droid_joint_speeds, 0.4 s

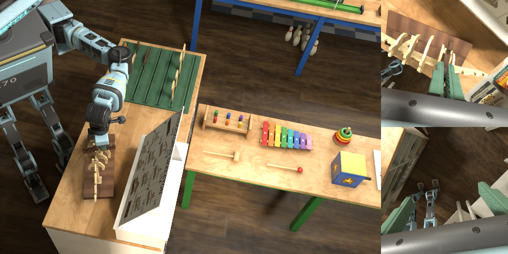R joints -2 131 33 104 127 -84 33, 434 -345 374, 0 0 -100, 0 -100 0, 110. L joints 115 21 -85 72 92 -98 117, 579 128 253, -1 1 -100, 91 -41 -1, 5. Torso joints 455. Base. Camera 1369 -210 1567, -41 42 -81, 61 79 9

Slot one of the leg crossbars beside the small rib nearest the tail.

[0.00, 0.00, 0.00, 0.00, 0.00, 0.00, 0.00, 0.00, -0.06, -0.54, -0.05, -0.85, -0.09, 0.11, -0.63, 1.00, 0.000, 0.000, 0.000, 0.000]
